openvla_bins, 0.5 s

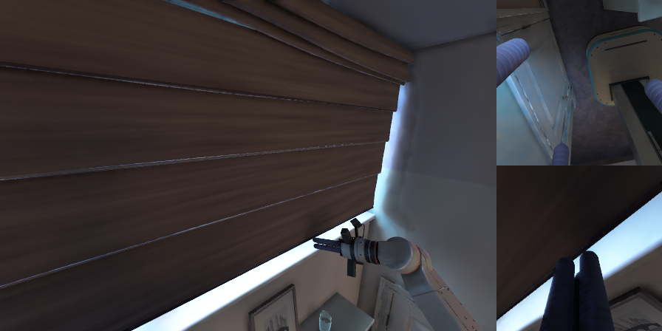R 242 270 689, -70 12 71, 70 -10 71, 8. L -378 554 157, 0 98 22, 83 -12 55, 116. Head -34 13. Camera 1612, 0 -97 -22

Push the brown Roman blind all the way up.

100 176 121 161 123 161 1 128 128 128 128 128 128 255 128 128
